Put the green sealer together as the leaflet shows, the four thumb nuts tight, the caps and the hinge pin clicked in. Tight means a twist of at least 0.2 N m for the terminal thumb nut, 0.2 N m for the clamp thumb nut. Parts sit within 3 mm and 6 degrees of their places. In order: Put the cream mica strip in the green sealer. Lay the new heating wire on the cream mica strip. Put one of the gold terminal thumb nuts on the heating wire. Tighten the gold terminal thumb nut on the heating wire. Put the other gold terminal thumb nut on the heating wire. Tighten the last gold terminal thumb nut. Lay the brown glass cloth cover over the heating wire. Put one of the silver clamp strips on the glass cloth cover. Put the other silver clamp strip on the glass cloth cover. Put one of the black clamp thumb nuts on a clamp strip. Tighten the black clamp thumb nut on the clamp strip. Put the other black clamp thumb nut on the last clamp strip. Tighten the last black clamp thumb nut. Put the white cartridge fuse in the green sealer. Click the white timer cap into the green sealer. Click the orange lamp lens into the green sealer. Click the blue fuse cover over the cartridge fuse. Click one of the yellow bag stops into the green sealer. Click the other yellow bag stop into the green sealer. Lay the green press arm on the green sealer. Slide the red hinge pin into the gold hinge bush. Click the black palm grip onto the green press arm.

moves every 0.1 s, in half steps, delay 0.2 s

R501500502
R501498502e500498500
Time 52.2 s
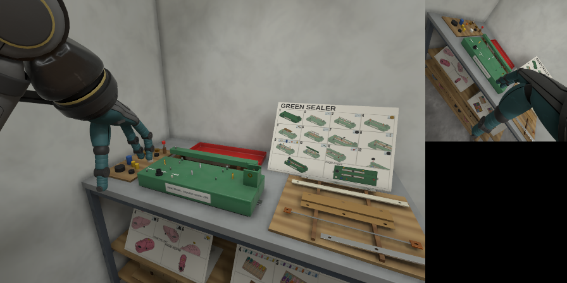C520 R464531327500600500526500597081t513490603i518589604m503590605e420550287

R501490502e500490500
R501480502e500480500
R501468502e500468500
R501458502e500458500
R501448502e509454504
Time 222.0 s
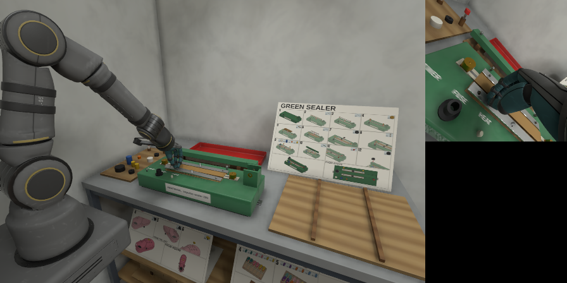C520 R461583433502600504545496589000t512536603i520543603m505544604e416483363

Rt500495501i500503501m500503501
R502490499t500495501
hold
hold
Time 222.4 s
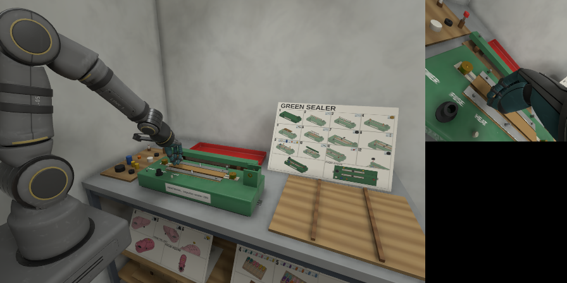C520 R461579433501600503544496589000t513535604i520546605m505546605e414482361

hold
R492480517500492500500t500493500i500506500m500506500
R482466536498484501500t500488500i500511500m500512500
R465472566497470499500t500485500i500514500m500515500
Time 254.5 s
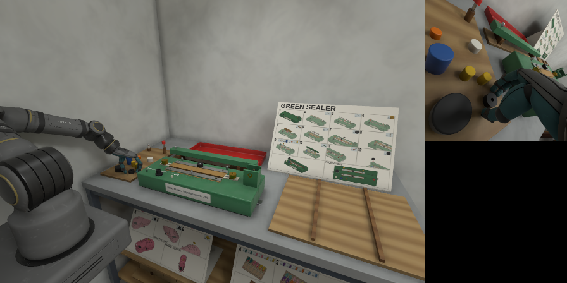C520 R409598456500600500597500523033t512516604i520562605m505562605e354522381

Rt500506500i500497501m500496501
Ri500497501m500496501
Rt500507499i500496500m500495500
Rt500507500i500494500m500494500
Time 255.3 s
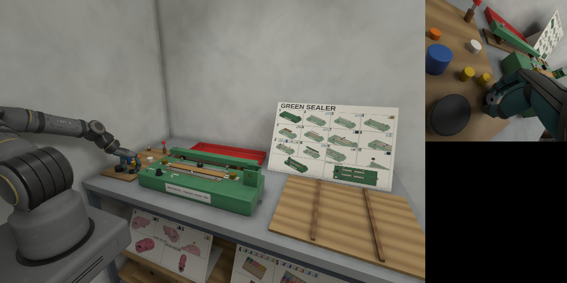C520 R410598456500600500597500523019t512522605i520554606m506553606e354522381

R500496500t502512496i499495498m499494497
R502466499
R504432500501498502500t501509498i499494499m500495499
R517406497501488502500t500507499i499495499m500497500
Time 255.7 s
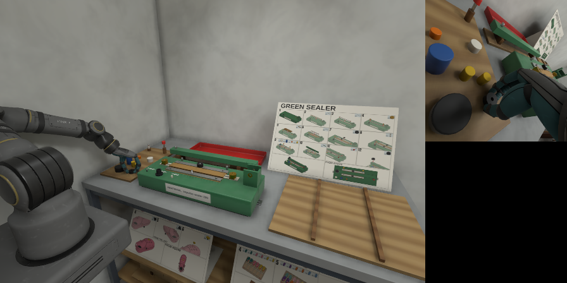C520 R409598455500600500597500523017t513524604i520555605m505553605e354522381

R535400493500474500500
R566422486500452500500m500497499
R591450480500432500500t501509497i500494498m500496498
R609476476500418500500t501510497
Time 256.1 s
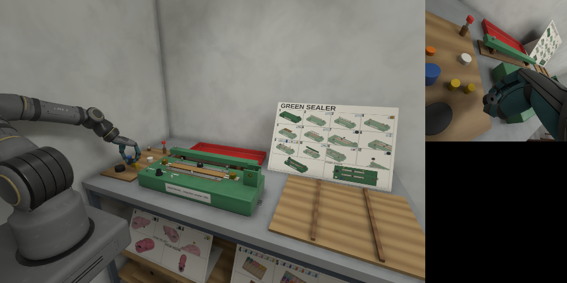C520 R412584455500600500595500531017t512524605i520555606m505552606e356514377

R613488474500414500500t501511497i499493498m500496498
R599492475500424500500
R581494476500434500500
R569494479502442499500
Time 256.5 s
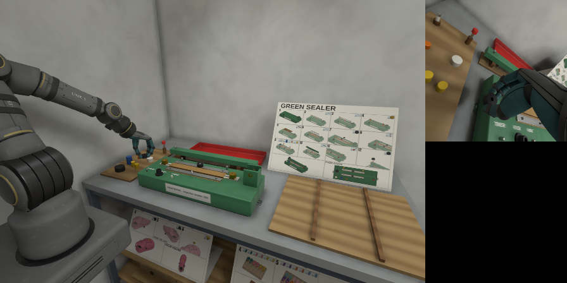C520 R429579451499600499573501569017t512524604i520554605m505552605e374494374

R562492479502448499500e628470464
R559490481502454499500
R555488478502458499500t501508498i499495499m500497499
R553490479502460499500i499496499
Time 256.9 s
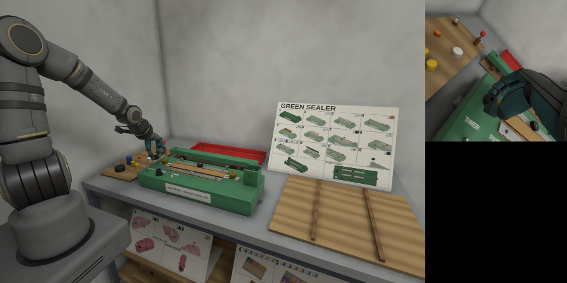C520 R440579447499600499546501589017t512524604i520554605m505552605e401484369

R557490475500454500500
R572490465500438500500
R589490453502422499500
R599488444503414501500t500509498i500495499
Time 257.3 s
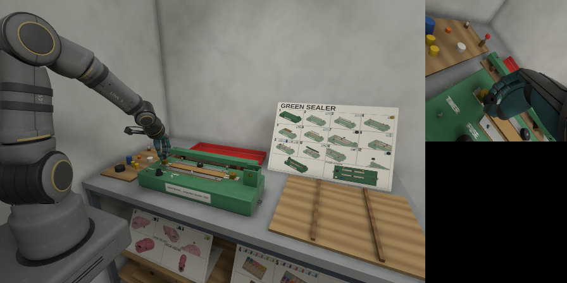C520 R449577443500600499524501597017t512524604i520554605m505552605e410483366

R600490437503410501500t500510497i500494498m500496498
R599490432502410499500t501511497
R591498435500416500500i499494498m500495498
R574516448500434500500
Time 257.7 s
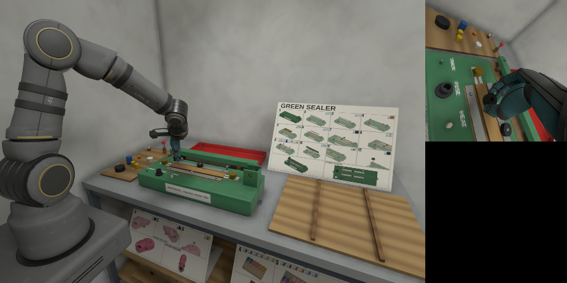C520 R465575434500600500476500597017t512524604i520554605m505552605e418485372

R548530464499454503500
R524526481
R509514492
Rt501507498i499496499m500497499
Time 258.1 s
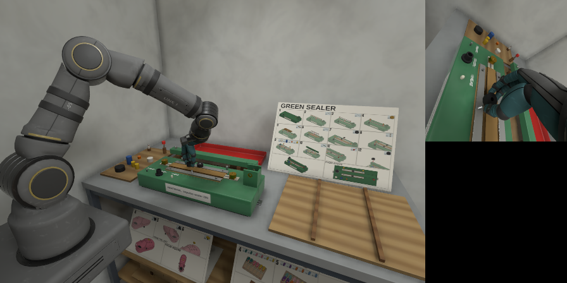C520 R476578426500600500443500582017t512524604i520554605m505552605e429492380

hold
hold
R502504503t501508498
R502508503
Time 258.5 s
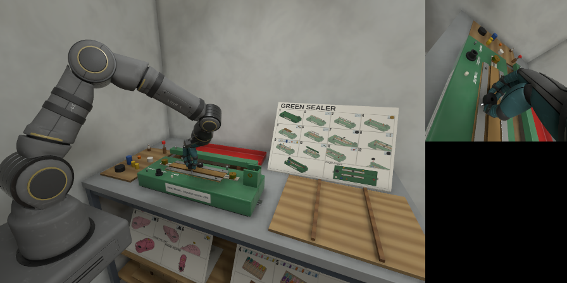C520 R477579425500600500441500581017t512523604i520554605m505552605e431494381

R502510503
R501510502
R501510502
R500510500500498500500
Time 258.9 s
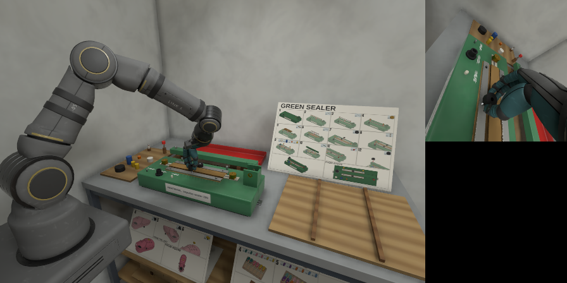C520 R477580426500600500441500581017t512524604i520554605m505552605e432494382

R502510499
R502510499
hold
hold
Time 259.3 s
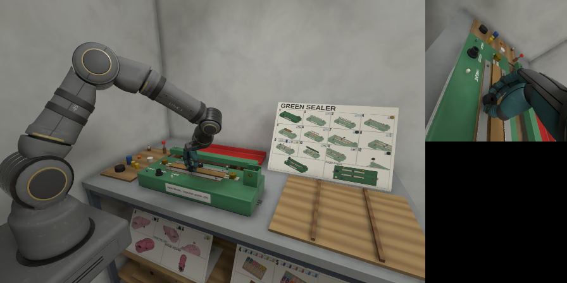C520 R477582426500600500441500580017t512524604i520554605m505552605e432495382

hold
R500500500
hold
hold
R500502500
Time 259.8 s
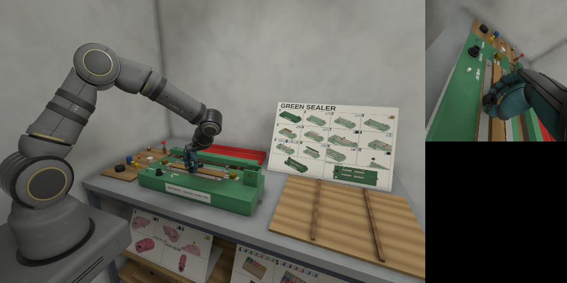C520 R477583426500600500441500580017t512524604i520554605m505552605e433496383

R500504500
R500506500500502500500
R501506502500506500500
R502504499500516500500
R502502499500528500500
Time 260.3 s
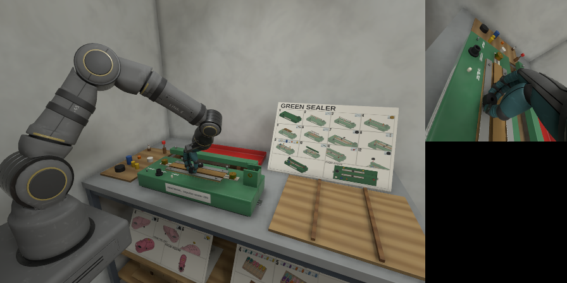C520 R477583426500600500441500580017t512524604i520554605m505552605e433496383

R502502499500552500500
R502502499500572500500
R502500499500588500500
R502500499500594500500
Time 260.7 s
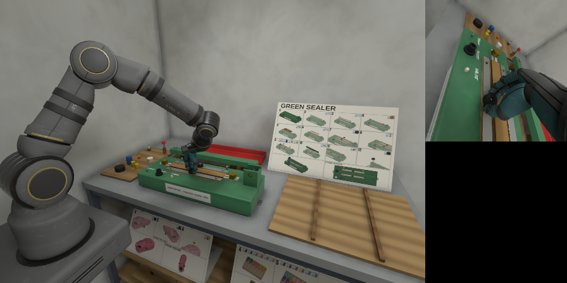C520 R477584426500600500452500588017t512524604i520554605m505553605e431494381

R501500497500596500500
R501500497500590500500t502508499i499495499
R501500497500566500500t502509498
Rt503510498i499494499m500496499
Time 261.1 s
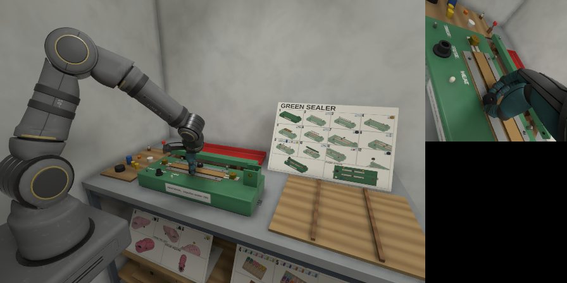C520 R477584425500600500502500600017t512524604i520554605m506552605e424488375

Rt503511497i499493498
Rt502509498i499494498
Rt502507498m500497499
hold
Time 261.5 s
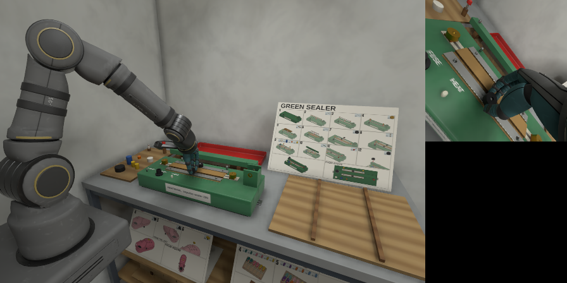C520 R477584425500600500530500595017t512524604i520555606m506553606e420486371

Rt501504499i499497499m500498499
R498500501499496498500t500501500i500500501m500499500
R497500502499472498500t500499500i500501500m500501500
R498500504499434498500t500498500i500502500m500502500
R499500503500398500500t500498500m500503500
R501500502500376500500t500498500i500503500m500503500e558544561
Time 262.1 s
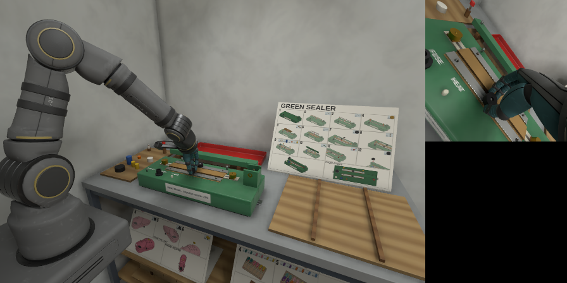C520 R477584425501600500523500597020t512523604i520556606m506554606e420486371

R502500499498392501500t500496500i500504500m500506500
R501500497498430501500t500496500
Rt500497500m500503500
Rt501500500
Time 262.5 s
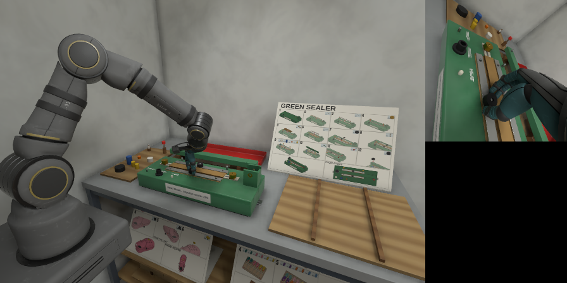C520 R477584426501600500462501593027t512519604i520559606m506559606e428491379

R500500500
Rt500501500
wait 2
R499498505503500501500
R494498509504500502500
R479498508
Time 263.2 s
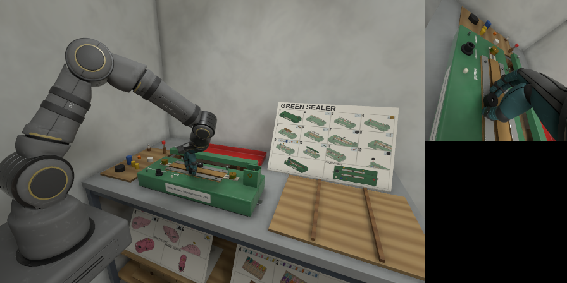C520 R477584425501600500455501589030t513518604i520560606m506561606e430493381

R467498508
R460500519
R467500534t501503500
R488500545t501505500
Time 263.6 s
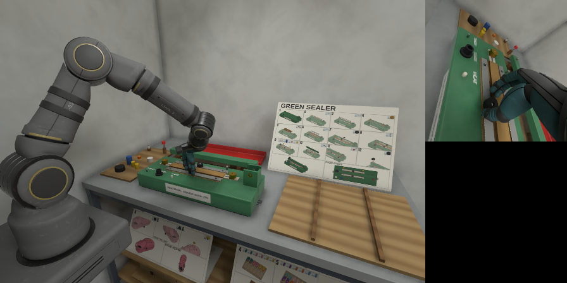C520 R474584426500600501455499589032t512516605i520560606m506561606e429492380

R510500548t500507499
R532500534t498507499
R547500516t495505499
R548500490t494501500
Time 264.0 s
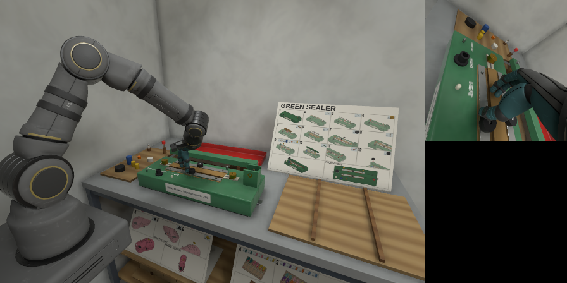C520 R470584432500600501455499589031t518517605i520560606m506561606e428492381

R537500468t494498500
R513500457t496496500
R491500454t499496501
R469500468t501495501
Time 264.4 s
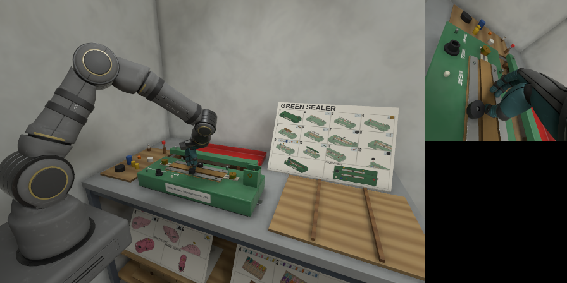C520 R477584433500600501455499589025t512523604i520560606m506561606e431495383

R456500485t503496501
R455500511t506498500
R464500534t507502500
R486500546t506505500
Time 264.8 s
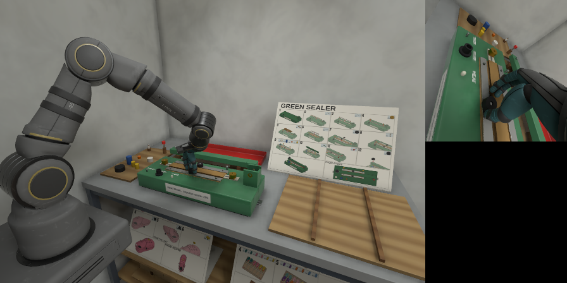C520 R475584426500600501455499589032t507516605i520560606m506561606e430492380

R509500549t503508499
R532500537t500509499
R546500519t495508499
R549500491t493503500e520518514
